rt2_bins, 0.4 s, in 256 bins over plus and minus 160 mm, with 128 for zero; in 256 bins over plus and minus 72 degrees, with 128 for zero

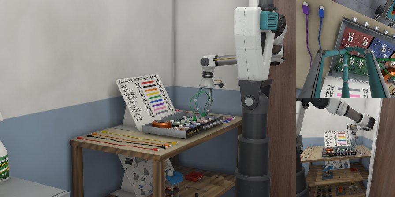R 487 -530 899, 3 9 -100, 19 98 9, 3, tips 0 -3 196, 9 0 198, -11 6 198. Base. Camera -606 1649 1345, 55 -82 -15, -83 -56 0

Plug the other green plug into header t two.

0 129 128 126 128 128 128 240 128 128 128 128 128 128 128 128 128 128 128 128
